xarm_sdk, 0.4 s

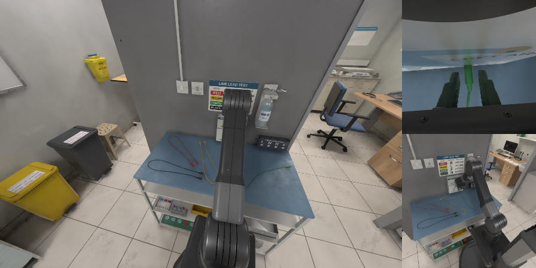R 759 25 72, 42 3 -91, 8 -100 0, 27. Base. Camera -84 27 737, 76 24 -60, 31 -95 0
arm.set_servo_cartesian([758.7, 24.9, 71.6, 179.8, -24.8, 4.6])
arm.set_gripper_position(206)
base.move(0.0, 0.0, 0.0)

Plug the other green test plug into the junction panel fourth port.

arm.set_servo_cartesian([722.5, 4.6, 101.3, 179.8, -21.8, 0.3])
base.move(0.1, 0.0, 0.0)
